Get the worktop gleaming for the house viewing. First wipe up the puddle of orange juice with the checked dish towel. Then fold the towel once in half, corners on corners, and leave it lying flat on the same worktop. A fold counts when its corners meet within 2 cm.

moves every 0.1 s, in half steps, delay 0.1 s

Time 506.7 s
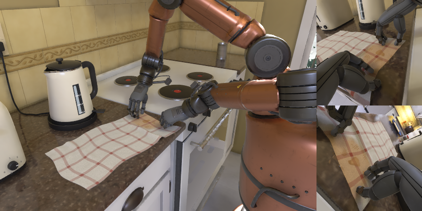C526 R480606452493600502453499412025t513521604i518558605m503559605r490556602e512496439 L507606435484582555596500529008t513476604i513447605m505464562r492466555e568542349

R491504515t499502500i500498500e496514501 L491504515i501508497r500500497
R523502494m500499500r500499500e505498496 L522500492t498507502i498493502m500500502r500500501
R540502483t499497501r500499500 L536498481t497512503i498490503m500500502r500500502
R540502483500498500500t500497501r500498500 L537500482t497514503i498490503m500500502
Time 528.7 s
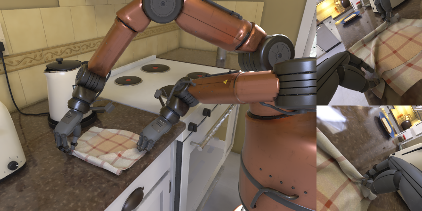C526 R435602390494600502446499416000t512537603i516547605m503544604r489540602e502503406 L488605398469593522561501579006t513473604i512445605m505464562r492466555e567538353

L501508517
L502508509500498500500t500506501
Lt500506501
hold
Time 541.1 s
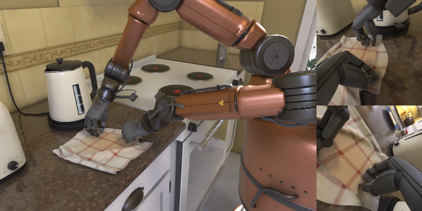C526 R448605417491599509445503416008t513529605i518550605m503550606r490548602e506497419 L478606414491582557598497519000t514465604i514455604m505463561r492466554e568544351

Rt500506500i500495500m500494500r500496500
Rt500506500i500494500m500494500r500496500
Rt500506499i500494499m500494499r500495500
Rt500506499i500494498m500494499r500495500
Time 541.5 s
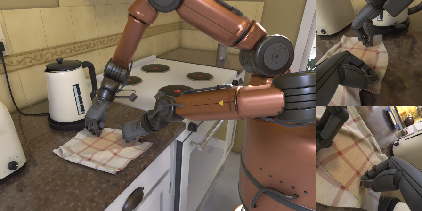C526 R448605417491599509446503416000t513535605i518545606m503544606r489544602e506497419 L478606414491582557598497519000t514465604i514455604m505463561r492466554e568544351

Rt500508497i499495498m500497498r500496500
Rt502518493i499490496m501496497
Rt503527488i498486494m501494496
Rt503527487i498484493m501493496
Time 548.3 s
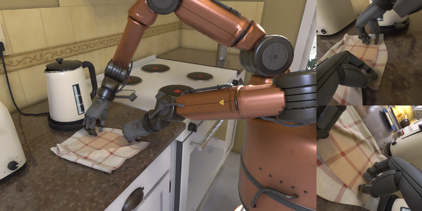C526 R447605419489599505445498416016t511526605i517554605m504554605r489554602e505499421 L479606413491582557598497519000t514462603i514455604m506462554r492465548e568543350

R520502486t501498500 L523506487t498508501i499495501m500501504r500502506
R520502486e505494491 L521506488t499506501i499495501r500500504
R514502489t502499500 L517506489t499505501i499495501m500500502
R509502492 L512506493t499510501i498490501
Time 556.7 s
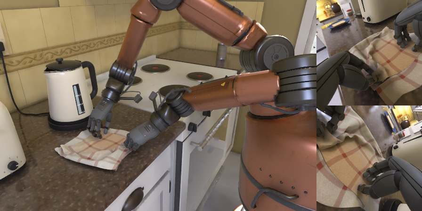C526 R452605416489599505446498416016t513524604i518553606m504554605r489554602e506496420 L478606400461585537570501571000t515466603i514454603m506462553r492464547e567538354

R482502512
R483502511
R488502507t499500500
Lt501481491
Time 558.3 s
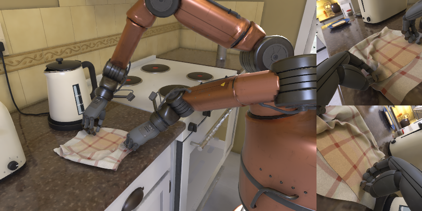C526 R445605420489599505446498416002t513535601i517549604m504550604r489549602e504500420 L477606400461584537570501571000t515466603i514454603m506462553r492464547e567538354

Rt499488504r500505500
R500498500t499484503i500510501m500509501r500509500
R500492500t500489501i500509501m500507500r500507500
R500486500t500492500
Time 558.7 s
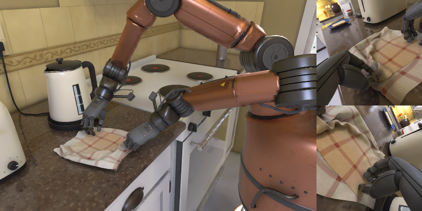C526 R445605420489599505446498416016t513526604i517554605m503555605r489555602e504500420 L477606400461584537570501571000t515466603i514454603m506462553r492464547e567538354

R508484494496500495500t500497500i500502500
R519490485494500489500
R523500481
R522506479
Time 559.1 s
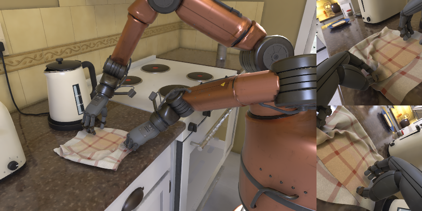C526 R448603418493600503445498416028t513519604i517560605m503559605r489560602e505498420 L477606400461584537570501571000t515466603i514454603m506462553r492464547e567538354

R513516487
R505522496
R498518501
R494506502
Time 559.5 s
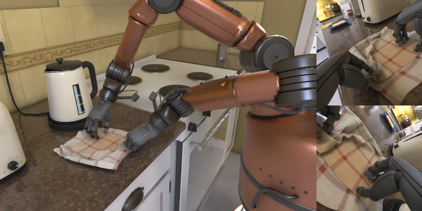C526 R451605416493600502445498416028t513519604i517559605m503559605r489560602e505498420 L478606400461584537570501571000t515466603i514454603m506462553r492464547e567538354

R489506506
R485506510
R483506511
R482506512t498499501i500501501
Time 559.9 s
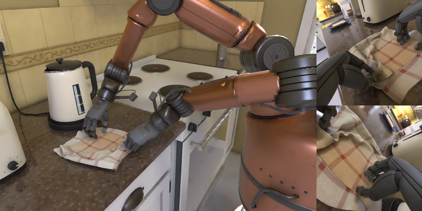C526 R449605417493600502446498416027t514520604i517559605m503559605r489560602e505499420 L478606400461584537570501571000t515466603i514454603m506462553r492464547e567538354

R480506514
R481508515t497499501
R483508514t496499500
R485508513
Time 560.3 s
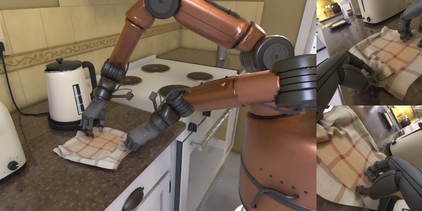C526 R446605418493600502446498416027t515520605i518560606m503559605r489560602e504501420 L478606400461584537570501571000t515466603i514454603m506462553r492464547e567538354

R489508509t495498500
R494508508t495498500
hold
Rt496497500i500500499
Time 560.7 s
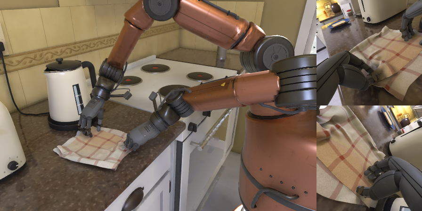C526 R444605419493600502446498416027t512520605i518560606m503559605r489560602e503503420 L478606400461584537570501571000t515466603i514454603m506462553r492464547e567538354

hold
R500508503t497495500i500502500m500502500r500502500
R504506499 L504510499
R512506495t498494500 L507508496
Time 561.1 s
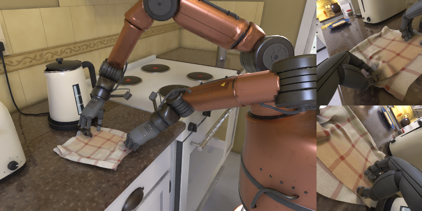C526 R444605419493600502445498416029t511519604i518560605m503560605r489561602e503503420 L478606400461584537570501571000t515466603i514454603m506462553r492464547e567538354

R520506489i500502500 L516508492
R524506485 L524508485
R526506484t500497500 L527508483
R524506485t501497501 L524508485
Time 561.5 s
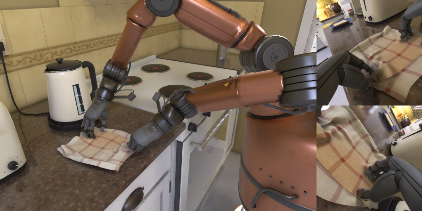C526 R448606417493600502445498416032t510516604i517560605m503561605r489562602e504500420 L481606398461584537570501571000t515466603i514454603m506462553r492464547e568537351

R518506490t502497501i500503501 L518508488
R511506494 L512508493
R500506500t503498501 L506508495
R491508505
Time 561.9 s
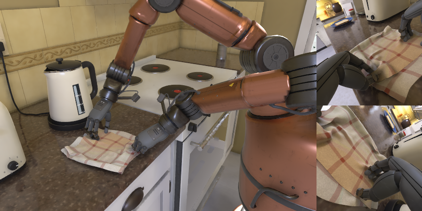C526 R451605415493600503445498416032t511516604i517561605m503561605r489562602e506498420 L484606396461584537571501571000t515466603i514454603m506462553r492464547e569535347

R485508510i501504500
R485508513
R483508514t498499500i500502500 L502508499
R485508513t496499499i500499500
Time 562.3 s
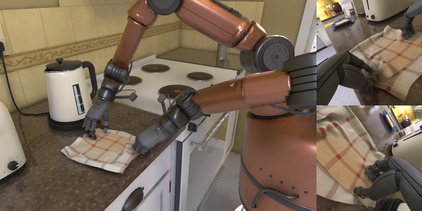C526 R449605416493600503445499416034t517516605i518564605m503561605r489562602e505499420 L484606396461584537571501571000t515466603i514454603m506462553r492464547e569535347

R485508513t494499499i500498500
R486508511t494501500i500499500r500497500
Rt496506500i499497500m500499500r500496500
Rt497512498i499495499m500497499
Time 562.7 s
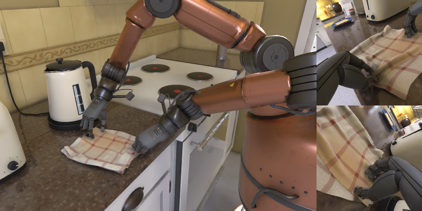C526 R446605418493600502445498416033t517517604i518563605m503561605r489560602e504501420 L484606396461584537571501571000t515466603i514454603m506462553r492464547e569535347

Rt497514497i499493498m500496499r500498500
Rt497508498i500496499r500498500
R497506503t497501500m500499500r500497500
Rt498497502i500500501r500497500
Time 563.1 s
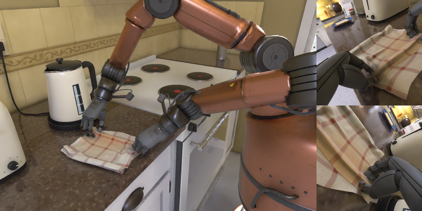C526 R446606418493600502445498416016t515529602i518557604m503558604r489557602e504501420 L484606396461584537571501571000t515466603i514454603m506462553r492464547e569535347

Rt498496502i500501501m500500501
R503502503t498494502i500502501m500501501r500502500
R505502503t498490502i500505501m500504501r500507500
R504502505t498485501i500509500m500508500r500510500
R501500504t498489500i500505500m500505500r500507500
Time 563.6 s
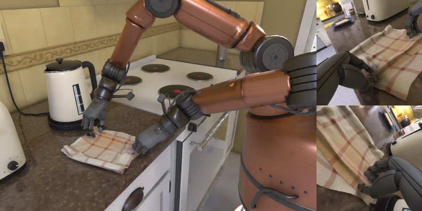C526 R447605418493600502445498416021t515525604i518559605m503559605r489557602e504501421 L484606396461584537571501571000t515466603i514454603m506462553r492464547e569535347

R501494504t498486500i500507500m500506500r500507500
R500482503t498489500i500504500
R503456503t499494500
R504440505t499500500
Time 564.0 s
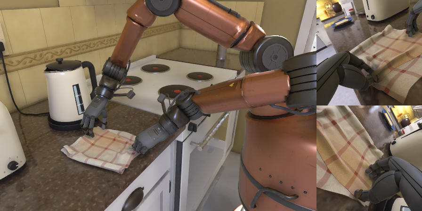C526 R447604419493600503445498416045t513510604i518567605m503567605r489567602e505499421 L484606396461584537571501571000t515466603i514454603m506462553r492464547e569535347

R504458505t500503500
R501484502i500499500
hold
hold
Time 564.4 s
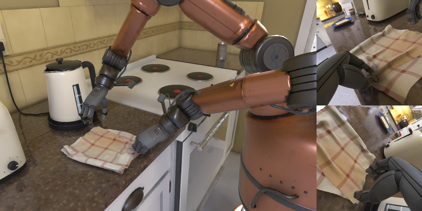C526 R448595420493600503445498416045t512510604i518568605m503567605r489568602e508494421 L484606396461584537570501571000t515466603i514454603m506462553r492464547e569535347

L501506502496494498500
L501504504492488496500t500487495i502513495m500500502r500500501
L501504507492484494500t499499500i500502500m500502504r500501504
L502506509494484492500t498508502i499494502m500501506r500500506
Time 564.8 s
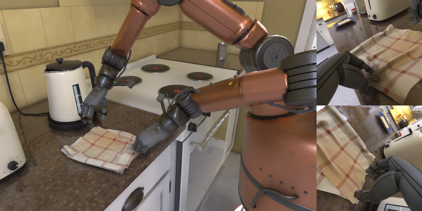C526 R448595420493600503445498416044t512511604i518567605m503567605r489568602e508494421 L484606396460586533567503574000t515466603i514454604m506462553r492464547e568534349

L504506507495484494500t498509502i499493502r500501505
L504506507495484494500t498513502i499490502r500501504
L503508510495484491500t497513501i498489501m500500502r500501503
L503508510495484491500t497515501i499488500
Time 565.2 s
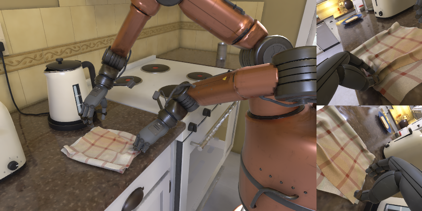C526 R448595420493600503445498416044t512511604i518567605m503567605r489568602e508494421 L484605397460588525558503581000t514469603i514451605m506463559r492466554e567535356

L503508510495484491500t497515501i499488500m500500502
L502508509495484491500t497516501i499487501
L502508509495484491500t497515501i499490501m499500502
L503510510496486493500t497517500i499489500
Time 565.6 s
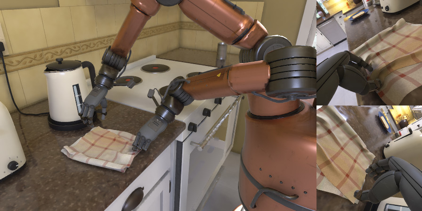C526 R447595420493600503445498416044t512511604i518567605m503567605r489568602e508494421 L484605398463591518548503588015t514479604i513440605m506463561r492466555e567536363

L503510510498492494500m500500501
L505510509t497516499i500492499
L506510508t498507501i500497500
L506510508t499492500i501510500m500500498r500500499
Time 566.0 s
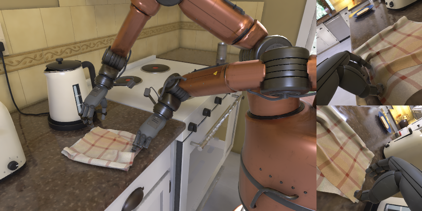C526 R447595420493600503445498416044t512511604i518567605m503567605r489568602e508494421 L485605400465592514542502591029t513488603i512431605m505463562r492466556e567538368

L506510508t500481498i502519498m500500497r500500497
L505510509t500475495i502525495
Lt499483497i501515497m500500497
Lt499494499i500505499r500500498
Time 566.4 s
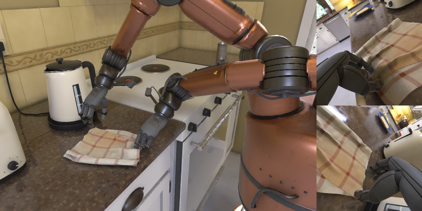C526 R448595420493600503445498416044t512511604i518567605m503567605r489568602e508494421 L485606401465592514543502590006t515474602i514447603m505463560r492466553e567538369

Lt499501502i500498502m500500497r500500498
Lt498503502i499497502r500500498
Lt498504502i499496502m500500497r500500498
Lr500499498
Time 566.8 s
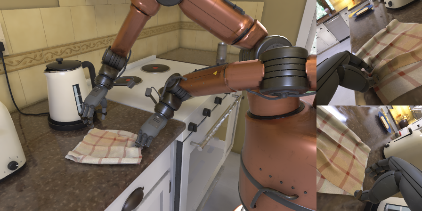C526 R448595420493600503445498416044t512511604i518567605m503567605r489568602e508494421 L485606401465593514543503590000t515468602i514451603m505463557r492466551e567538369

Lm500499500r500499500
Lm500500502
L502504499503500497500t498506502i499495502r500500502
L499502498507500496500t498510502i499492502m500499503r500501504
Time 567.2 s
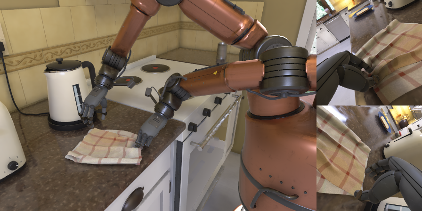C526 R447595420493600503445498416044t512511604i518567605m503567605r489568602e508494421 L485606401465592514543502590000t515469602i514450603m506463556r492465550e567538369

L499502498507500496500t498517502i499485502m500499504r500501504
Lt499516501i499485501r500501504
Lt499514500i499486500
Lt499509500i499489500m500501503
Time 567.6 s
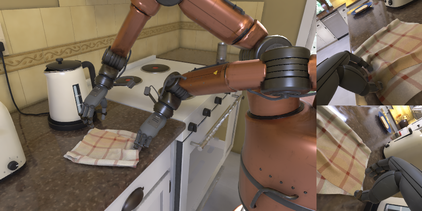C526 R447595420493600503445498416044t512511604i518567605m503567605r489568602e508494421 L485605401466592518542498591022t513485605i513439605m506462560r492466555e567537367

Li499491500
hold
Lt500501499
Lt500494499i500503500m500500499
Lt501486499i501512499m500500498r500500498
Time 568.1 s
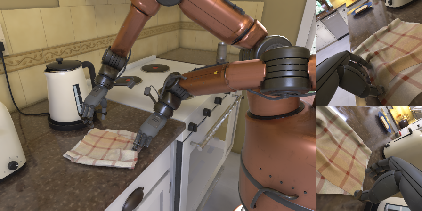C526 R447595420493600503445498416044t512511604i518567605m503567605r489568602e508494421 L485605401466592517542499591030t512491604i513432605m506463563r492466556e567537368

Lt502479497i502519497m500500497
L501506502t502480496i502519496m500500497r500500497
R500500500 Lt500489498i500510498m500500497
Lt499498500i499501500m500500497r500500498
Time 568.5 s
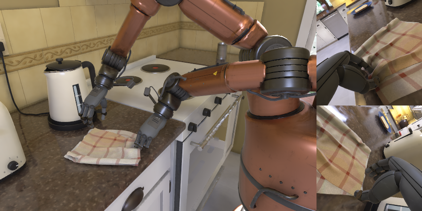C526 R447595420493600503445498416044t512511604i518567605m503567605r489568602e508494421 L485606401466592518542498591000t515470601i515451602m506463559r492466553e567538368

Lt499502502i499497502r500500498
Lt499504502i499496502m500500497r500500498
Lt499504502i499496502r500499498
Lm500500499
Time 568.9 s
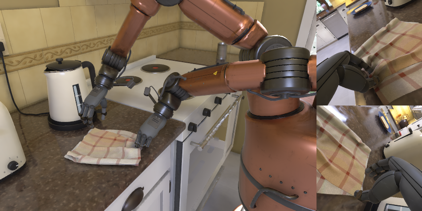C526 R447595420493600503445498416044t512511604i518567605m503567605r489568602e508494421 L485605401466592518543498590002t514471603i514450603m506463556r492466551e567538368

L502500499m500500502r500499501
Lm500500503r500500502
L500500500m500500503
Lm500500502r500501502
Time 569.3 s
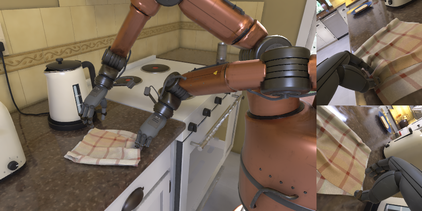C526 R447595420493600503445498416044t512511604i518567605m503567605r489568602e508494421 L485605401466592518542498591004t514473604i513449604m506463558r492465551e567537367

L501498502t499501501i499498501m500500502
Lr500500502
L500498500t499501500
Lt499500500i500500501m500500501
hold
Lt500499500
